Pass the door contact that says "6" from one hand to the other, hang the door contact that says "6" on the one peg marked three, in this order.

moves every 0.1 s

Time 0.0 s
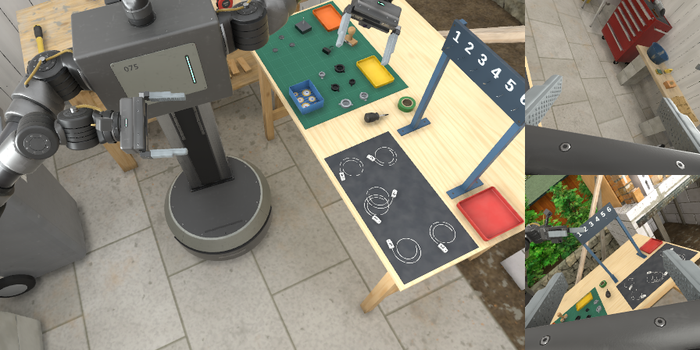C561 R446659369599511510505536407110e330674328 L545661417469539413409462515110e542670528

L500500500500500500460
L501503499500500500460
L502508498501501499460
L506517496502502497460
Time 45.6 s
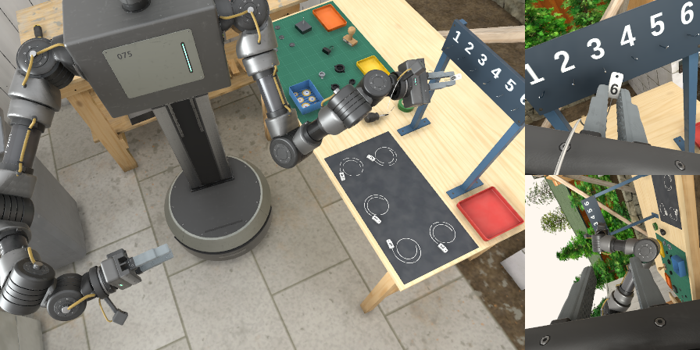C561 R435697312588509546485599509040e334692333 L606688420597513522511556418012e504728398

L500499500545506509500
L500500500552507510500e506503506
L500500500556507511500
L500500500558507511500
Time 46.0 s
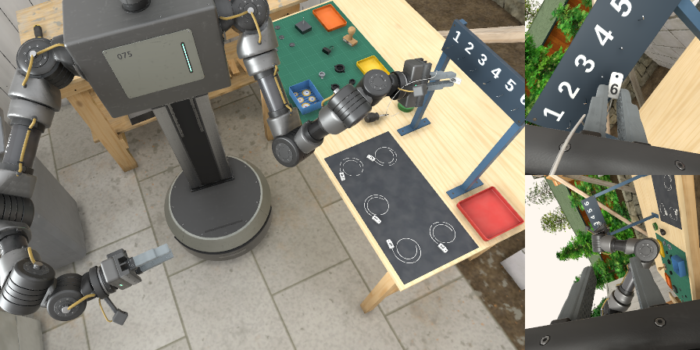C561 R435697312588509546485598509040e334692333 L606687420597513521495594468012e505729400

L500500500558507512500
L500500500558508512500
L500499500558508512500
L500500500555507511500e506503507
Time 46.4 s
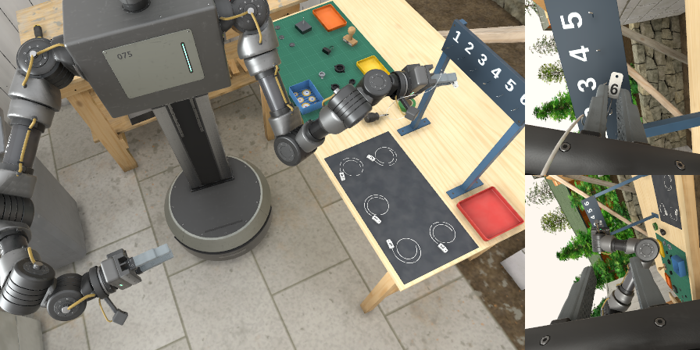C561 R435697312588509546485599509040e334692333 L606687420597513521478587544012e507729401

L500500500552506510500
L500500501548506509500
L500500501545506509500e495497494
L500499500541506508500
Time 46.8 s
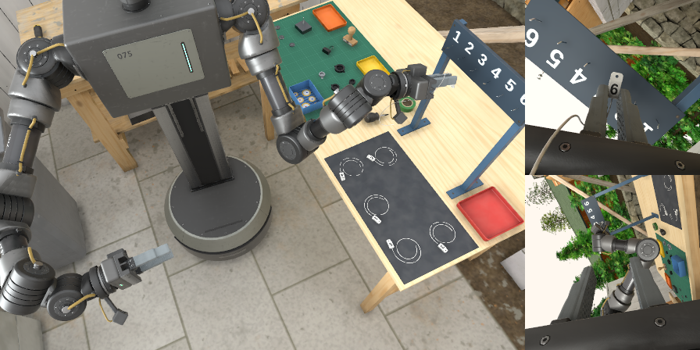C561 R435697312588509546485599509040e334692333 L606687420597513522475538589012e508730403

L500500499538505508500
L500499500534504506500
L500500501531504506500
L500500501529504506500
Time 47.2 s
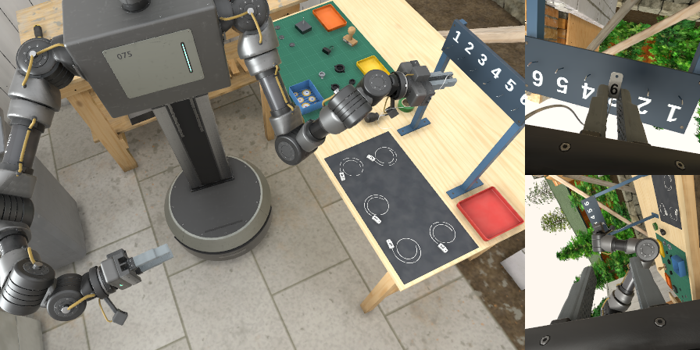C561 R435697312588509546485599509040e334692333 L606687420597513521480491597012e507730402

L500500500529503506500
L500500500527503505500
L500500500522503504500
L500500500513502503500
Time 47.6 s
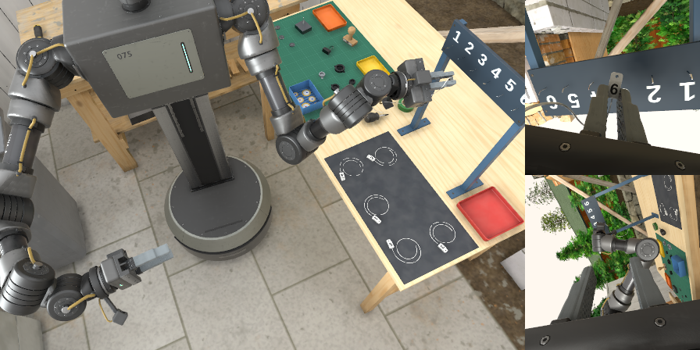C561 R435697312588509546485599509040e334692333 L606687420597513522486456589012e508730403

L500500500506501501500
hold
hold
hold
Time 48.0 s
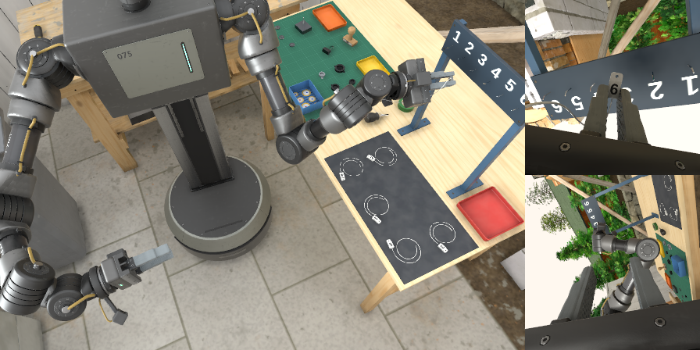C561 R435697312588509546485599509040e334692333 L606687420597513521487451586012e508730403

hold
hold
hold
hold
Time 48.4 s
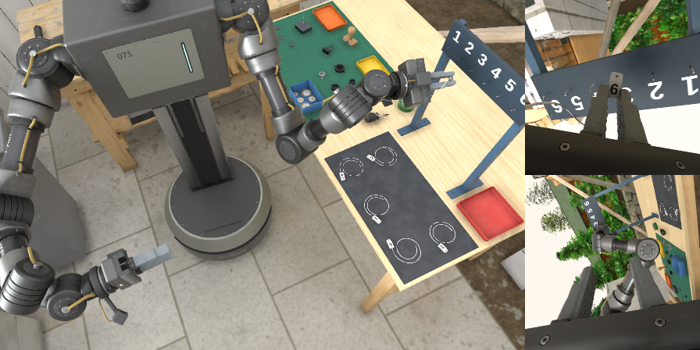C561 R435697312588509546485599509040e334692333 L606687420597513521487452587012e508730403

hold
hold
hold
hold
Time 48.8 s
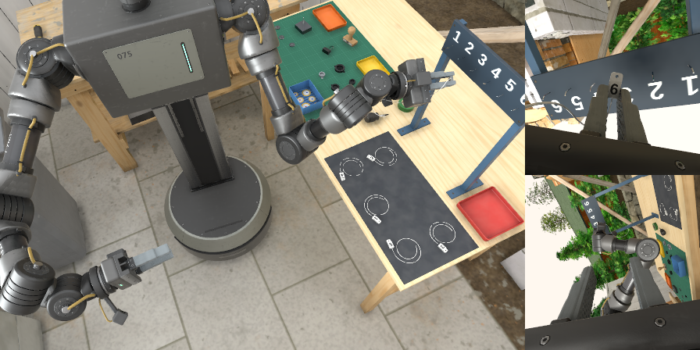C561 R435697312588509546485599509040e334692333 L606687420597513521487452587012e508730403

hold
hold
hold
hold
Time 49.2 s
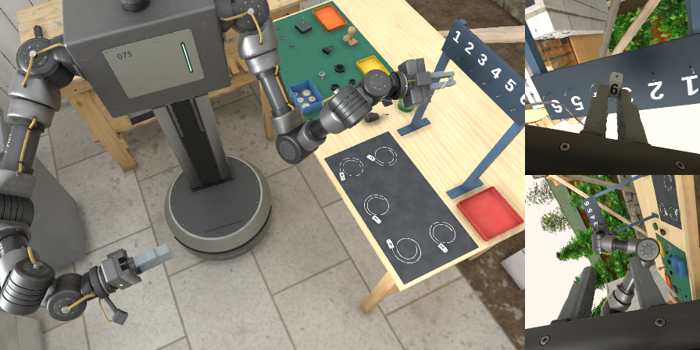C561 R435697312588509546485599509040e334692333 L606688420597513521487452587012e508730403

hold
hold
hold
hold
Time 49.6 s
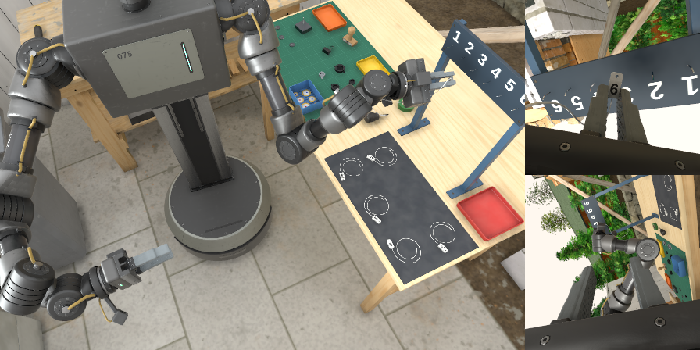C561 R435697312588509546485599509040e334692333 L606688420597513521487452587012e508730403

hold
hold
hold
L500500500513501503500
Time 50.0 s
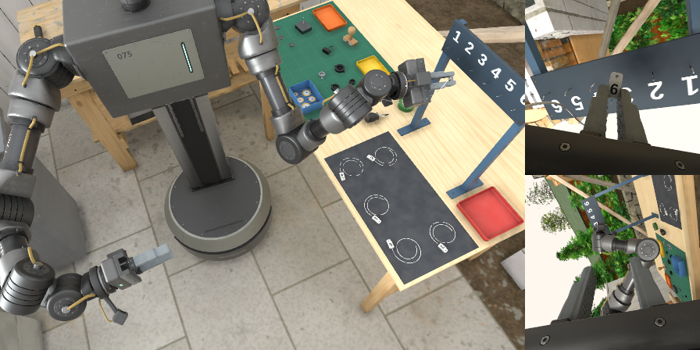C561 R435697312588509546485599509040e334692333 L606688420597513521487452587012e508730403

L500500500528503506500
L500499500541505508500e499499497
L500499501546506509500e493497493
L500500501547506509500
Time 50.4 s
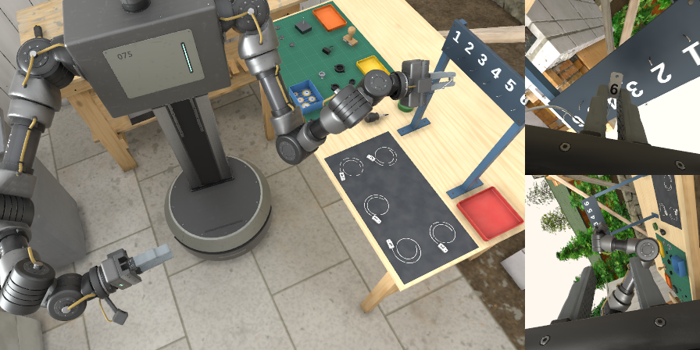C561 R435697312588509546485598509040e334692333 L606688420597513522499417556012e507730402

L499500500544506509500
L500500500539505507500
L500499500531504506500
L500500500519502504500
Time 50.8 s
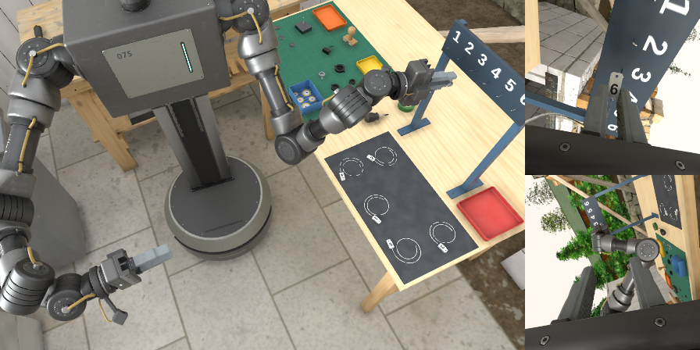C561 R435697312588509546485599509040e334692333 L606687420597513522512401506012e507730402

hold
L500500500
L500500501500500500500
hold
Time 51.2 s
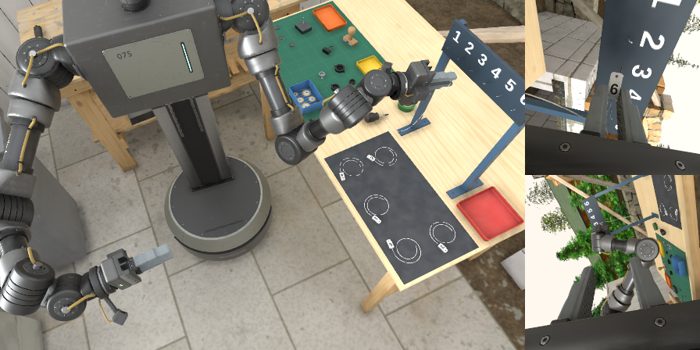C561 R435697312588509546485599509040e334692333 L606687419597513522514401499012e507730402

hold
hold
hold
hold
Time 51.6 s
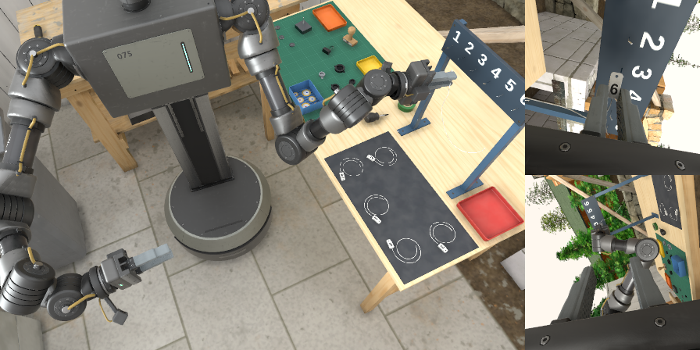C561 R435697312588509546485599509040e334692333 L606688420597513522514401499012e507730402

hold
hold
hold
hold
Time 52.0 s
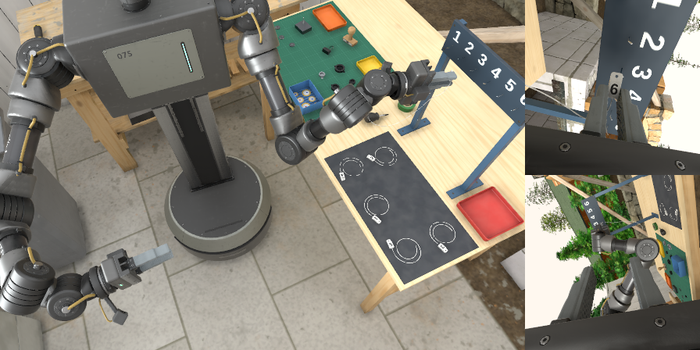C561 R435697312588509546485599509040e334692333 L606688420597513522514401499012e507730402

hold
hold
hold
hold
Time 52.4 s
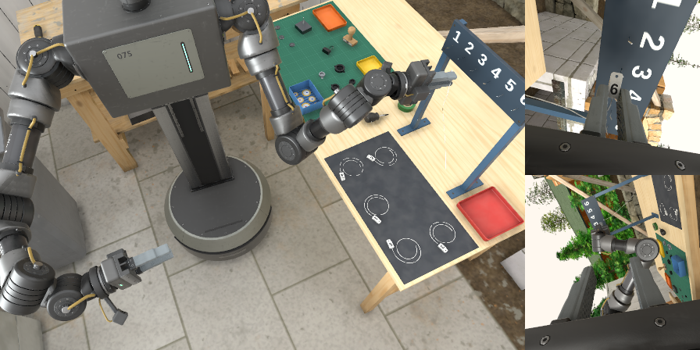C561 R435697312588509546485599509040e334692333 L606688420597513522514401499012e507730402

hold
hold
hold
hold
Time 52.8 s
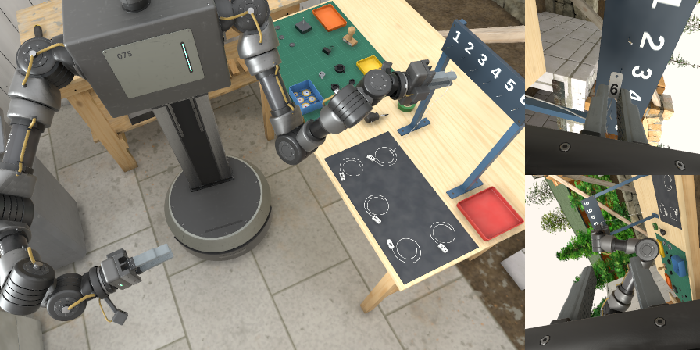C561 R435697312588509546485599509040e334692333 L606688420597513522514401499012e507730402

hold
hold
hold
hold
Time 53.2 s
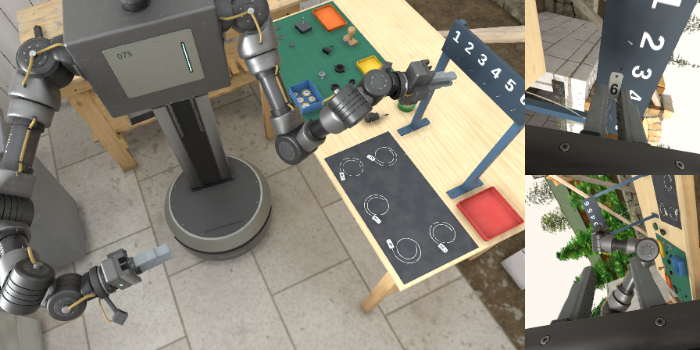C561 R435697312588509546485599509040e334692333 L606688420597513522514401499012e507730402

hold
hold
hold
hold
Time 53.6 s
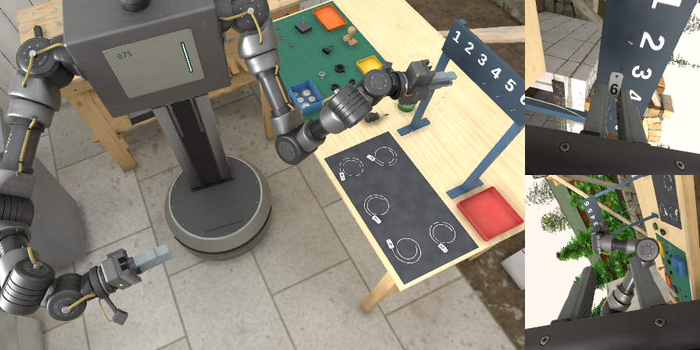C561 R435697312588509546485599509040e334692333 L606688420597513522514401499012e507730402

hold
hold
hold
hold
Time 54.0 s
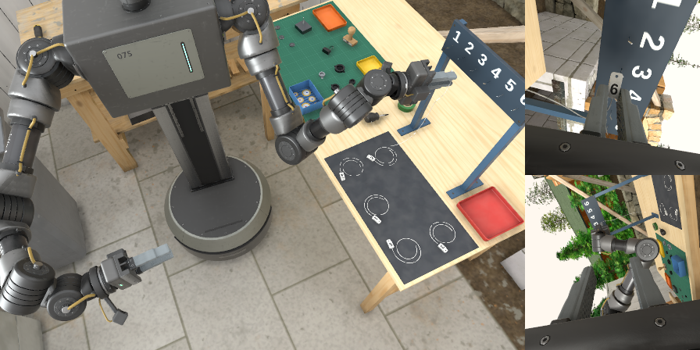C561 R435697312588509546485599509040e334692333 L606688420597513522514401499012e507730402

hold
hold
hold
hold
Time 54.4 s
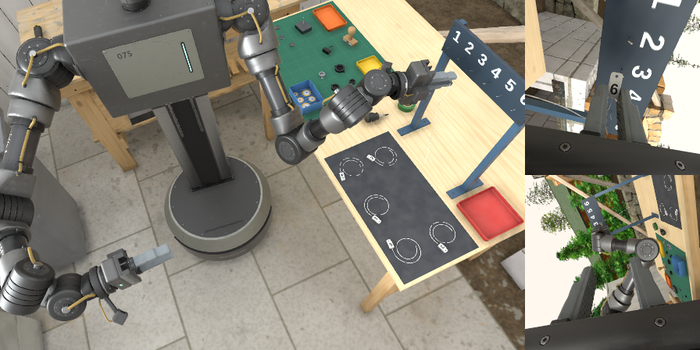C561 R435697312588509546485599509040e334692333 L606688420597513522514401499012e507730402

hold
hold
hold
hold
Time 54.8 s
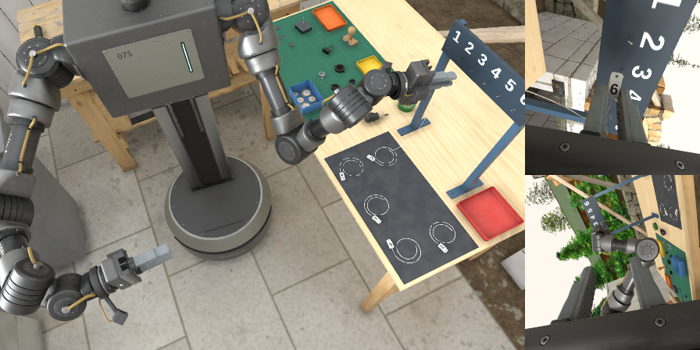C561 R435697312588509546485599509040e334692333 L606688420597513522514401499012e507730402

hold
hold
hold
hold
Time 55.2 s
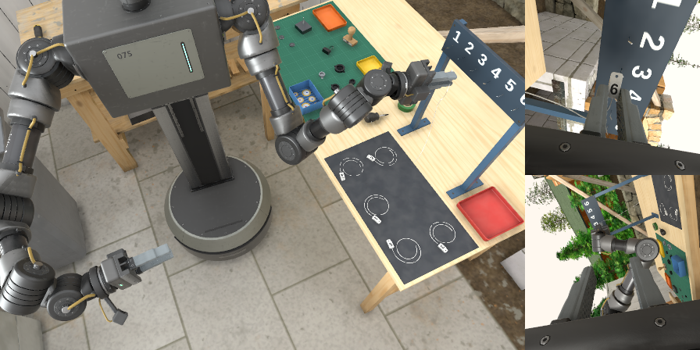C561 R435697312588509546485599509040e334692333 L606688420597513522514401499012e507730402

hold
hold
hold
hold
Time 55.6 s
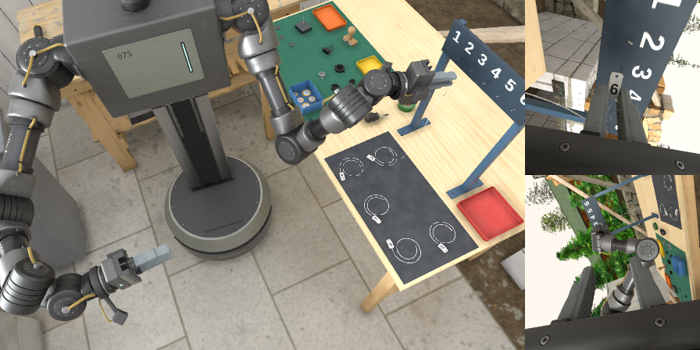C561 R435697312588509546485599509040e334692333 L606688420597513522514401499012e507730402

hold
hold
hold
hold
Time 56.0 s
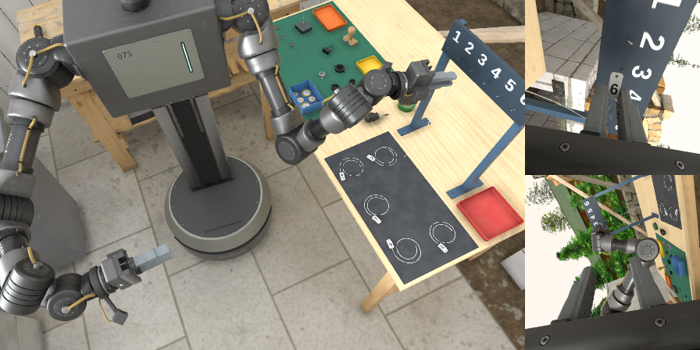C561 R435697312588509546485599509040e334692333 L606688420597513522514401499012e507730402

hold
hold
hold
hold
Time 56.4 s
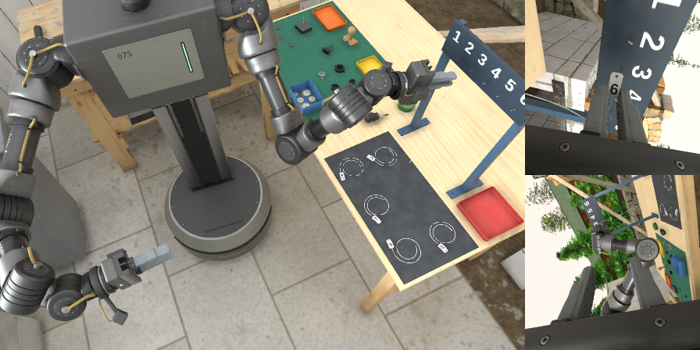C561 R435697312588509546485599509040e334692333 L606688420597513522514401499012e507730402

hold
hold
hold
hold
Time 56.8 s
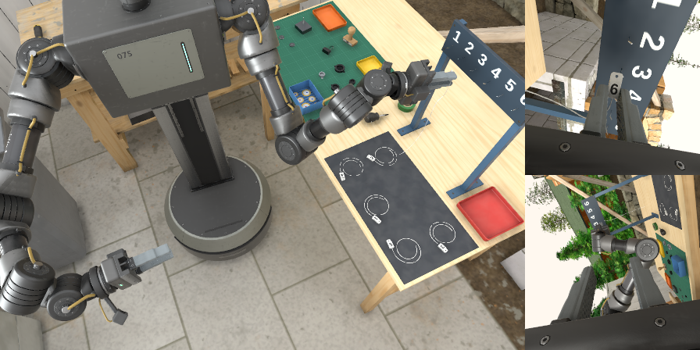C561 R435697312588509546485599509040e334692333 L606688420597513522514401499012e507730402

hold
hold
hold
hold
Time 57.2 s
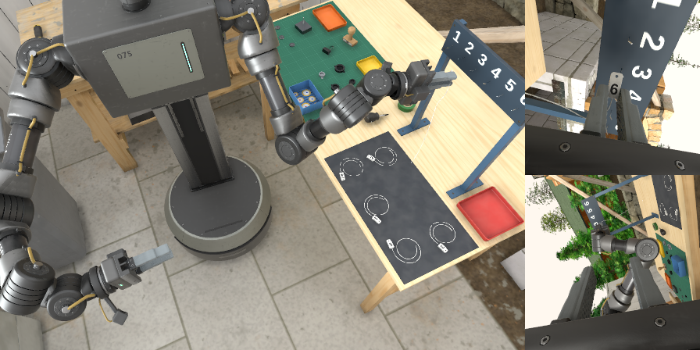C561 R435697312588509546485599509040e334692333 L606688420597513522514401499012e507730402

hold
hold
hold
hold
